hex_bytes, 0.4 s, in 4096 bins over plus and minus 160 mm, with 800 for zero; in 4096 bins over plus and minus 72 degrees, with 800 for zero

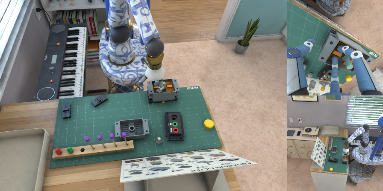R 72 776 625, 7 100 1, 99 -7 13, 55, tips 0 -66 147, 18 6 150, -20 10 150. Base. Camera 873, 2 81 59, 100 -2 0

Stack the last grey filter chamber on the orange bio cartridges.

6A26ED5DC8098018016EF80078F7F18D38A97D774786E7D1800800800
